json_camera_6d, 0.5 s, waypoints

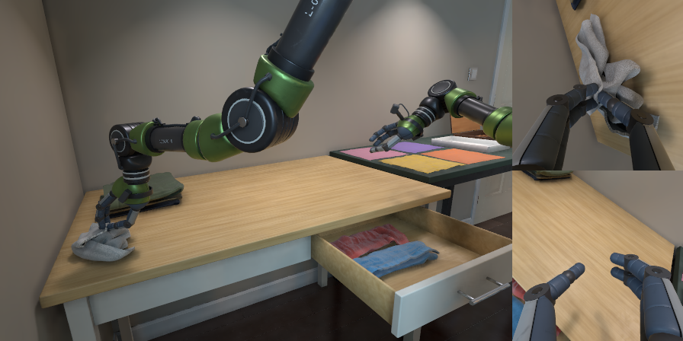R 394 -84 946, -62 42 67, 38 -58 72, 36, tips 0 -27 145, 12 26 147, -12 26 146. L -373 134 723, -64 72 26, 76 64 10, 0, tips 0 8 146, 12 -7 148, -12 -5 147. Base. Camera 1184, -5 -96 -26
{"right": {"position": [0.394, -0.084, 0.946], "rotation": [-0.687, -0.698, -0.202, 0.382, -0.583, 0.717], "gripper": 0.036, "thumb": [0.000, -0.027, 0.145], "index": [0.012, 0.026, 0.147], "middle": [-0.012, 0.026, 0.146]}, "left": {"position": [-0.373, 0.134, 0.723], "rotation": [0.095, -0.266, 0.959, 0.763, 0.639, 0.101], "gripper": 0.000, "thumb": [0.000, 0.008, 0.146], "index": [0.012, -0.007, 0.148], "middle": [-0.012, -0.005, 0.147]}, "base": [0.000, 0.000, 0.000]}

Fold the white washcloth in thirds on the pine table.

{"right": {"position": [0.393, -0.084, 0.946], "rotation": [-0.687, -0.698, -0.201, 0.382, -0.582, 0.718], "gripper": 0.036, "thumb": [0.000, -0.027, 0.145], "index": [0.012, 0.026, 0.146], "middle": [-0.012, 0.026, 0.146]}, "left": {"position": [-0.374, 0.137, 0.725], "rotation": [0.095, -0.263, 0.960, 0.715, 0.689, 0.118], "gripper": 0.017, "thumb": [0.000, 0.016, 0.145], "index": [0.012, -0.015, 0.147], "middle": [-0.012, -0.015, 0.146]}, "base": [0.000, 0.000, 0.000]}
